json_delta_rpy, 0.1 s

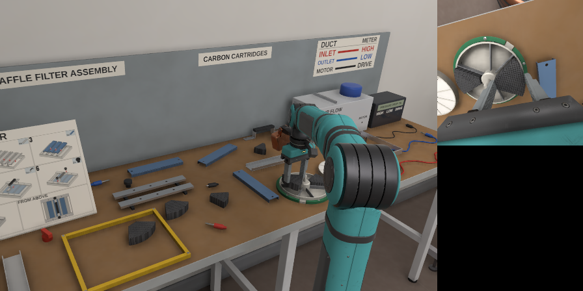R 397 -424 67, 0 0 -100, 31 95 0, 60. Base. Camera -129 664 743, 56 -70 -44, -77 -64 4

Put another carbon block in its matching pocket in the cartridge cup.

{"arm": {"position": {"x": 0.1, "y": 0.0, "z": -1.6}, "grip": 0.46}}
